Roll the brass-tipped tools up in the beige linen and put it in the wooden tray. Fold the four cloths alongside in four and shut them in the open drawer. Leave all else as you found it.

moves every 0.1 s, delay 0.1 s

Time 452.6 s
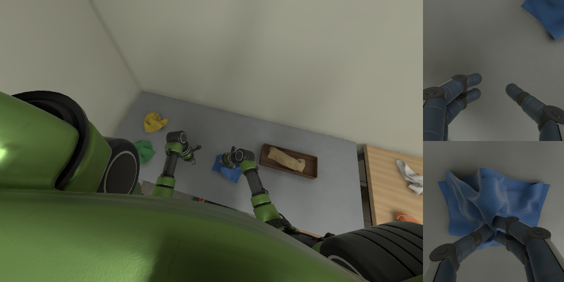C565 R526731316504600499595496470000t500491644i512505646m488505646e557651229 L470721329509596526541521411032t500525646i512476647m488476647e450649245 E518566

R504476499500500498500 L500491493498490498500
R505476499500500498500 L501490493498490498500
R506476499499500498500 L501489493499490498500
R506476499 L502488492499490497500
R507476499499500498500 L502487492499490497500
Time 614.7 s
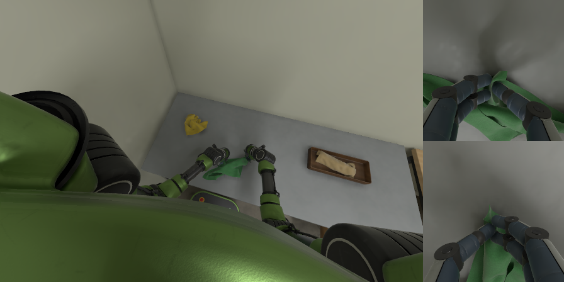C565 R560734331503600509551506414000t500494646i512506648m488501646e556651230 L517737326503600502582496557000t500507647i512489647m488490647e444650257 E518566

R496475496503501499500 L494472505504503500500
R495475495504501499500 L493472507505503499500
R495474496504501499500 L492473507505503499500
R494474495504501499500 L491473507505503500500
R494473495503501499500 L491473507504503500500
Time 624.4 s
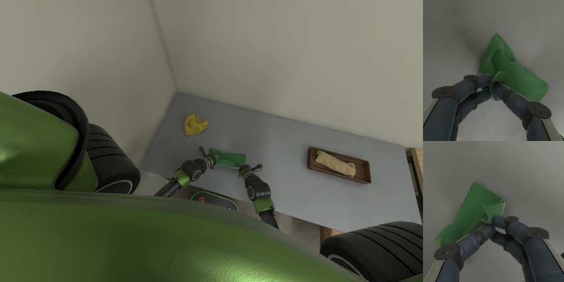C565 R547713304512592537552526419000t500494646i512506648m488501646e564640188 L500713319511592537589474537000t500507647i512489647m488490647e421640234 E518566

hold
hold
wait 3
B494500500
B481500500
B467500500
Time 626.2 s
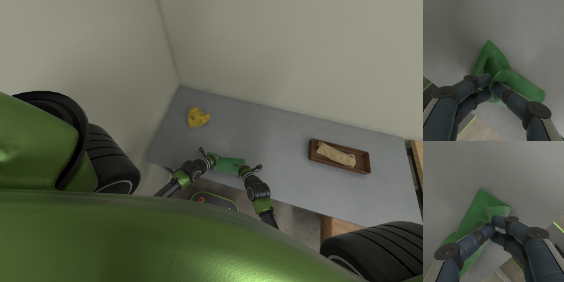C565 R546713303512593536552525418000t500494646i512506648m488501646e564640186 L500713317511593536589475537000t500507647i512489647m488490647e420639232 E518566

hold
hold
hold
hold
hold
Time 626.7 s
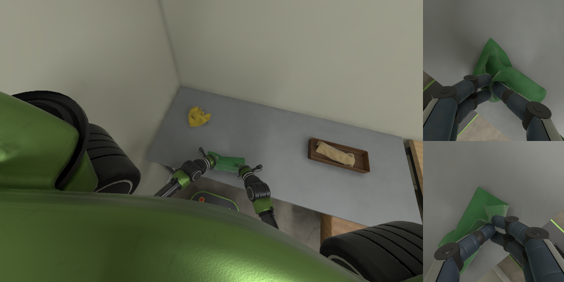C565 R547713304512592536552525418000t500494646i512506648m488501646e565640188 L500713318511593536589475537000t500507647i512489647m488490647e420640233 E518566

hold
hold
hold
hold
hold
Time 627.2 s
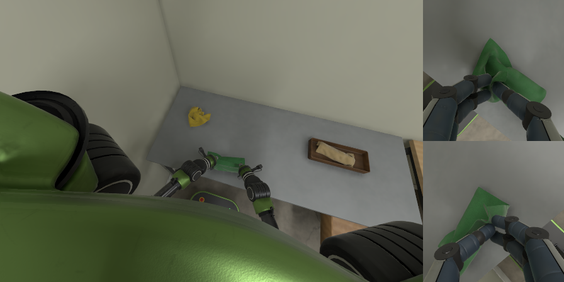C565 R547713304512592536552525419000t500494646i512506648m488501646e565640189 L500713318511593536589475537000t500507647i512489647m488490647e420640234 E518566

hold
hold
hold
hold
hold
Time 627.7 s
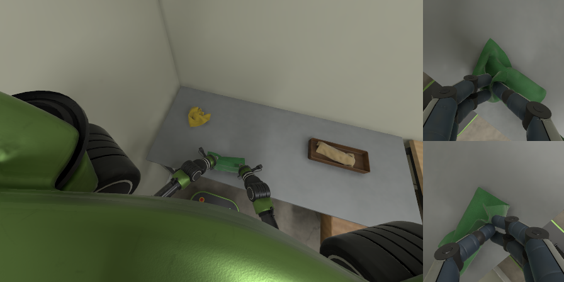C565 R547713304512592536552525418000t500494646i512506648m488501646e565640188 L500713318511593536589475537000t500507647i512489647m488490647e420640233 E518566

hold
R500498500 L500498500
R500496500 L500496500
R500491501499500500500 L500491501499500500500
R500487501 L500487501
R500482501498500501500 L501482501498500501500
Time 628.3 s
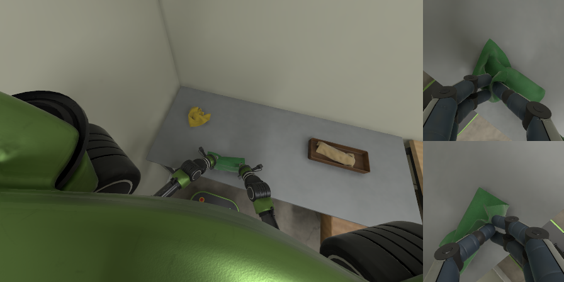C565 R547711304512593536552525418000t500494646i512506648m488501646e565640188 L500712318511593536589475537000t500507647i512489647m488490647e420640233 E518566

R500480501498500501500 L501479501498500501500
R501478502497500501500 L501478502497500501500
R501478502497500501500 L500478502
R501477502 L500477502498500501500
R500477502498500501500 L500477501498500501500
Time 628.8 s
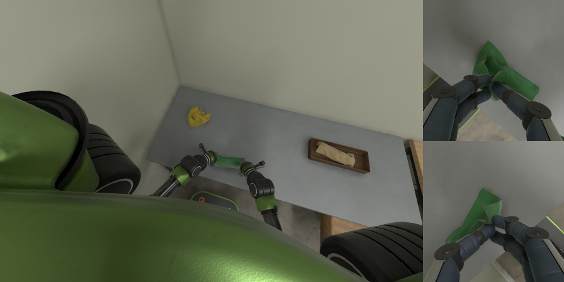C565 R547702304510594532552523418000t500494646i512506648m488501646e563640188 L500702319510594533590477538000t500507647i512489647m488490647e421639232 E518566

R500477501497500501500 L501477501497500501500
R500478502 L501478501
R501478502497500501500 L501477502497500501500
R501478502497500501500 L500477502497500501500
R501477501496500501500 L500477502496500501500
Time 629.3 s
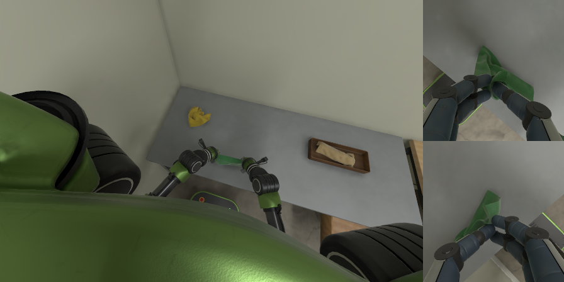C565 R547694305509595529552521417000t500494646i512506648m488501646e562641188 L501694320509595529590480539000t500506647i512489647m488490647e422640232 E518566

R501477501496500501500 L501478502496500501500
R500477502496500501500 L501477502497500501500
R500477502497500501500 L501477502497500501500
R500477502497500501500 L500477501497500501500
R501478501497500501500 L500477501496500501500
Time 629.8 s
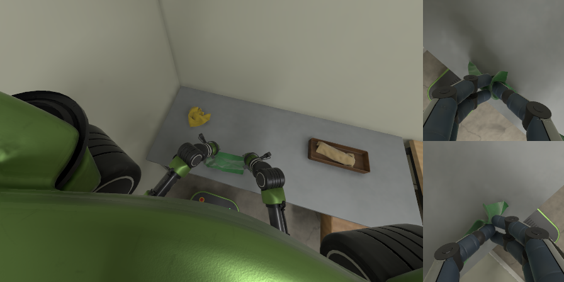C565 R547684306508597524551517416000t500494646i512506648m488501646e561642192 L501684320508597525590483539000t500506647i512489647m488490647e425641234 E518566

R501479501496500501500 L500479501496500501500
R501481501 L500482501497500501500
R500486501 L501486501498500501500
R500491501498500500500 L500490501
R500495500
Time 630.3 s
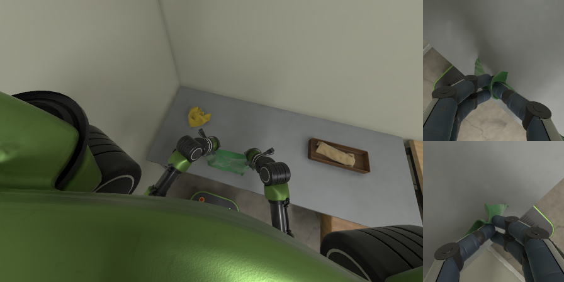C565 R547677306507598521551515415000t500494646i512506648m488501646e559644195 L501676321507598521590485540000t500506647i512489647m488490647e429643236 E518566

hold
hold
hold
hold
hold
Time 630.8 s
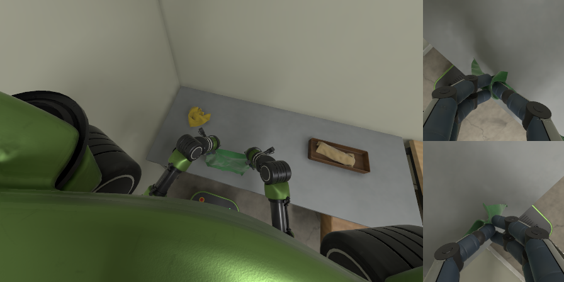C565 R547676306507598520551514415000t500494646i512506648m488501646e559644197 L501675321506598520590486540000t500506647i512489647m488490647e429644237 E518566

hold
hold
hold
hold
hold
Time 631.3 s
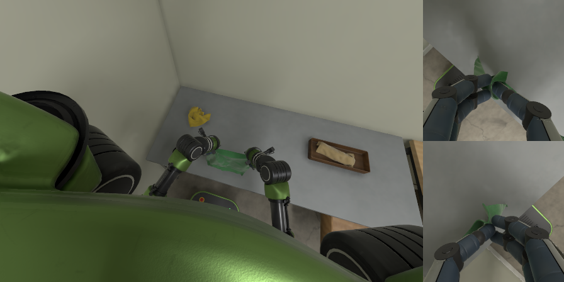C565 R547676306507598520551513415000t500494646i512506648m488501646e559644197 L501676321506598520590486540000t500506647i512489647m488490647e429644237 E518566

hold
hold
hold
hold
hold
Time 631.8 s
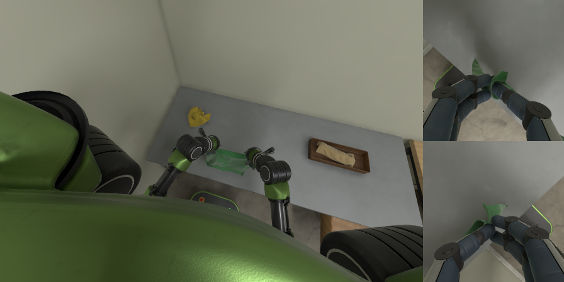C565 R547676306507598520551513415000t500494646i512506648m488501646e559644197 L501676321506598520590486540000t500506647i512489647m488490647e429644237 E518566

hold
hold
hold
hold
hold
hold
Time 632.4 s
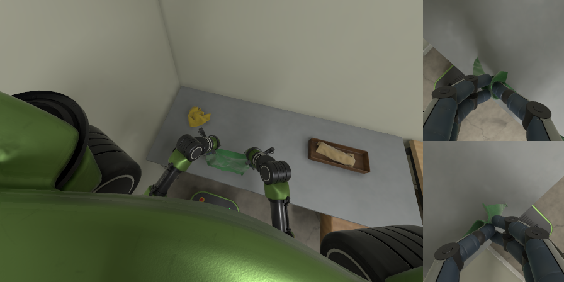C565 R547676306507598520551513415000t500494646i512506648m488501646e559644197 L501676321506598520590486540000t500506647i512489647m488490647e429644237 E518566

hold
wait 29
R500501501 L501501501
R501503503 L502504503
R502507508 L503508507
R503511512 L504512511
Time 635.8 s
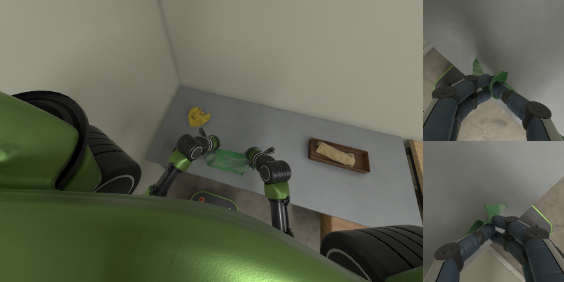C565 R547676306507598520551513415000t500494646i512506648m488501646e559645197 L501676321506598520590486540000t500506647i512489647m488490647e430644237 E518566

R504515516501500501500 L505515516
R505517518 L505518518
R506518520 L506518520
R507518521 L506518521
R507517522 L507516522500500500500
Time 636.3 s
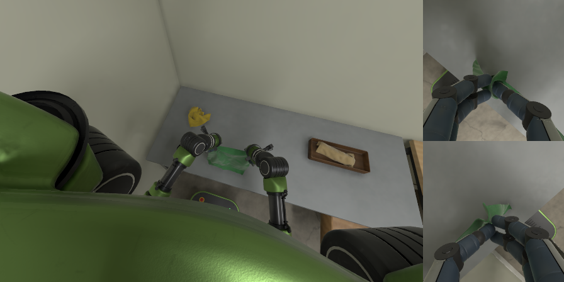C565 R549682313506598520551514415000t500494646i512506648m488501646e557646202 L503682327506598520590486540000t500506647i512489647m488490647e434646241 E518566

R507516523500501500500 L507515523
R508515523 L507514524500499500500
R507514524 L507514524
R507514523 L508514523
R507514523501501500500 L508515523
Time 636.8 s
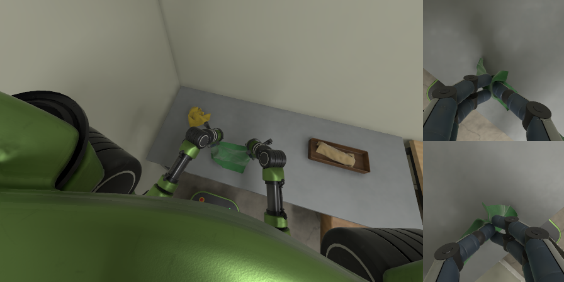C565 R553690324506598520551514415000t500494646i512506648m488501646e556649213 L507690338506598520590486541000t500506647i512489647m488490647e441649249 E518566

R507515522 L507516522500499500500
R507516522 L506517521
R507518521500501500500 L506517521
R506518520 L506518520
R506519519 L506518520
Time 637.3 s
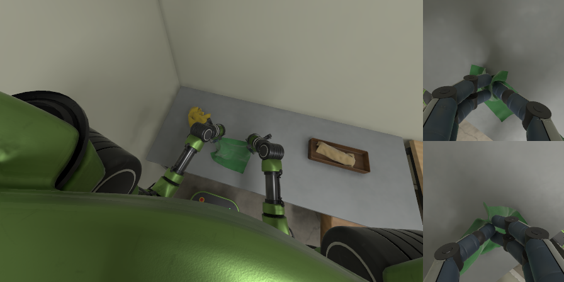C565 R556697333506598520549514414000t500494646i512506648m488501646e556650222 L510697348506598519590487542000t500506647i512489647m488490647e447650256 E518566

R506519519 L506519519500499499500
R506519519 L506519519
R506520519501501500500 L506520519
R506520519 L506520519
R506520518 L506520519501499500500
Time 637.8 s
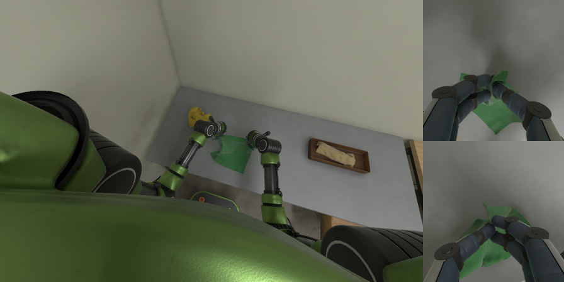C565 R558705342506598520549515414000t500494646i512506648m488501646e556651230 L512705356506598519589486543000t500506647i512489647m488490647e451651264 E518566

R506520518 L506520518
R505520518501501500500 L505520518
R506520518 L505520518502499499500
R505521518502501500500 L505521517
R505521517 L505521517
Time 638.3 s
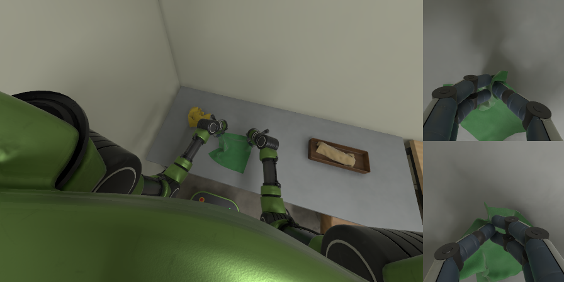C565 R561714350506598521548515413000t500494646i512506648m488501646e557650238 L515714364506598520589485544000t500506647i512489647m488490647e455650271 E518566

R505521517 L505521517
R505521517502500500500 L506521517502500499500
R506521517502501499500 L506521517
R506521517 L505521517502499499500
R506521517 L505520518
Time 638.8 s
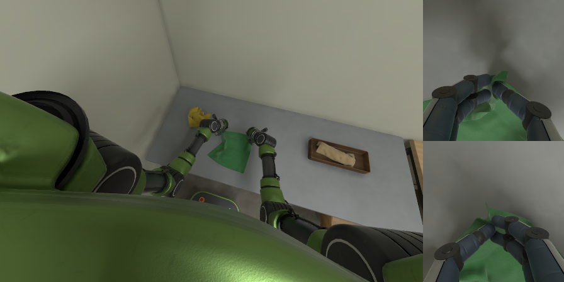C565 R563723357507597523547517414000t500494646i512506648m488501646e558649245 L517723371507597522589484544000t500506647i512489647m488490647e458650277 E518566

R505521517501500500500 L505521517
R505521517 L505521517501500500500
R505521517502500500500 L505521517
R505521517 L505521517502500500500
R505520515 L505519516
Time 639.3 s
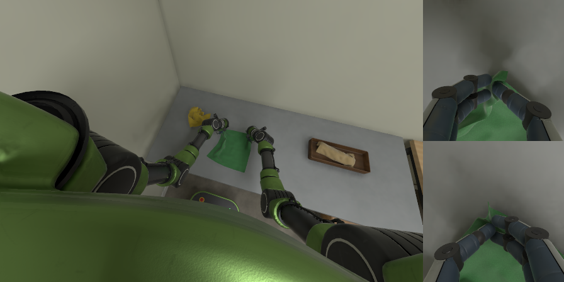C565 R566733365507597524547518414000t500494646i512506648m488501646e560646259 L520733379507597523588483544000t500506647i512489647m488490647e464646289 E518566

R504517513 L504517513
R503512510 L503512510
R502508506 L502508506
L501504503
R501501500 L500501500
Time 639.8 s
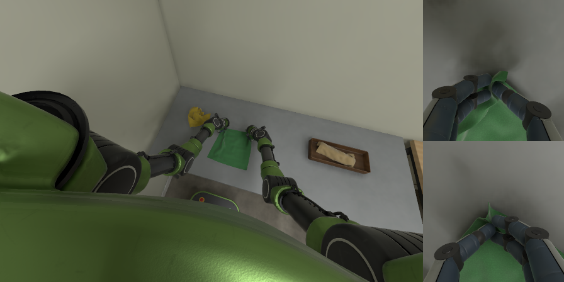C565 R567739370507597525547519414000t500494646i512506648m488501646e561643267 L521739384507597524588482544000t500506647i512489647m488490647e468643296 E518566

hold
hold
hold
hold
hold
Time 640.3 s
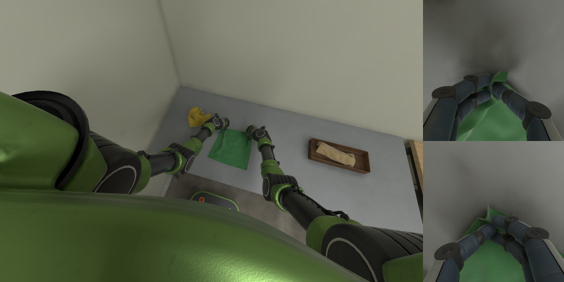C565 R567740370507597525547519414000t500494646i512506648m488501646e562642269 L521740385507597524588482544000t500506647i512489647m488490647e468643298 E518566

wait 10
Rt500508496i500491496m500496498 Lt500489495
Rt500500498i500499498m500504500 Lt500498497i500502498m500500499
Rt500486500i500513499m500518501 Lt500513499i500490500m500489500
Rt500477501i500523500m500521501 Lt500523499i500482500m500481500
Rt500478501i500522500m500524501 Lt500523500i500481500m500482500
Li500488500
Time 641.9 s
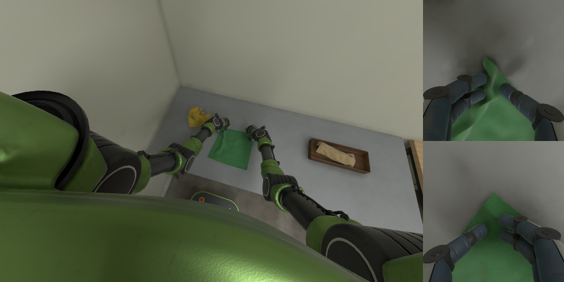C565 R567740370507597525547519414023t500478646i512520647m488517647e562642268 L521740385507597524588482544027t500522646i512478647m488478647e468643298 E518566

Lt500506500
Ri500503500 Lm500498500
hold
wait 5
R501497499500500499500 L498497500
R502493498500499499500 L496494500500501499500
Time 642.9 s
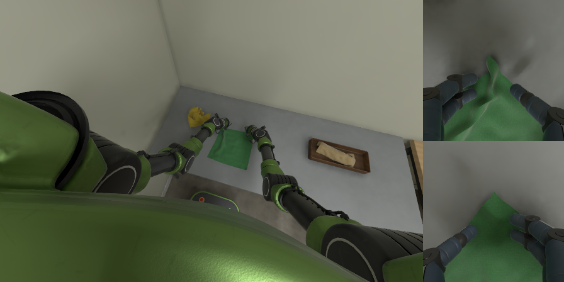C565 R567740370507597525547519414043t500469646i512530647m488530647e562642269 L521740385507597524588482544044t500531646i512470647m488471646e468643298 E518566

R503486498499495498500 L494487500500505500500
R503480496498491498500 L494480499499509502500
R503477494497486497500 L493476497499514504500
R502478492496483497500 L493477495499517505500
R501483491496480496500 L494483493499520505500
